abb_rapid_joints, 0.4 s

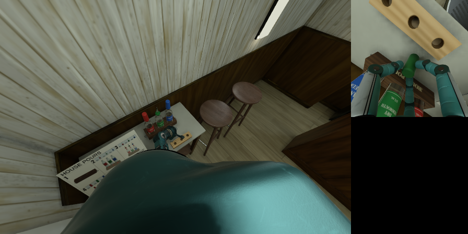R joints 10 -3 88 -48 -57 -94, 437 -142 858, 29 -11 -95, -25 95 -19, 32, tips 0 -24 153, 21 12 153, -22 13 152. Torso joints 828. Base. Camera 92 -28 1708, 47 -22 -85, -41 -91 0
MoveAbsJ [10.1,-2.7,88.1,-47.6,-57.1,-93.9], vmax, fine, tool0;
g_MoveTo 32.4;
Set_thumb [0.0,-24.2,152.6];
Set_index [20.6,11.9,152.6];
Set_middle [-22.1,12.8,152.4];
Set_torso [828.3];
Set_base [0.0,0.0,0.0];

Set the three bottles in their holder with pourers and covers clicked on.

g_MoveTo 13.1;
Set_thumb [0.0,-12.6,148.7];
Set_index [7.1,4.3,146.7];
Set_middle [-8.0,4.6,146.9];
